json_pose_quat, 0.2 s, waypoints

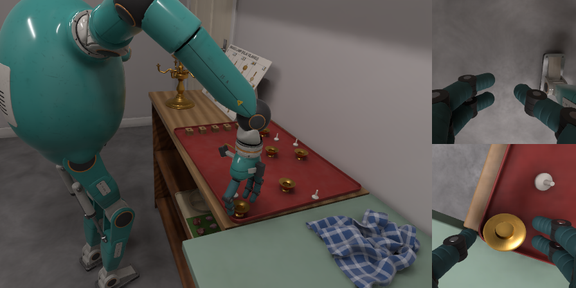R 107 -696 864, 1 0 -100, 100 7 1, 59, tips 0 -39 146, 12 38 147, -12 38 147. L 130 330 427, 1 0 -100, 0 -100 0, 20, tips 0 19 146, 12 -18 147, -12 -18 147. Base. Camera -337 -1010 1314, 64 60 -48, 71 -70 8
{"right": {"position": [0.107, -0.696, 0.864], "rotation": [0.004, 0.681, 0.733, 0.002], "gripper": 0.059, "thumb": [0.000, -0.039, 0.146], "index": [0.012, 0.038, 0.147], "middle": [-0.012, 0.038, 0.147]}, "left": {"position": [0.130, 0.330, 0.427], "rotation": [0.002, -1.000, -0.001, -0.005], "gripper": 0.020, "thumb": [0.000, 0.019, 0.146], "index": [0.012, -0.018, 0.147], "middle": [-0.012, -0.018, 0.147]}, "base": [0.000, 0.000, 0.000]}

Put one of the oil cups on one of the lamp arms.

{"right": {"position": [0.107, -0.696, 0.856], "rotation": [0.005, 0.681, 0.733, 0.002], "gripper": 0.060}, "left": {"thumb": [0.000, 0.019, 0.145]}}
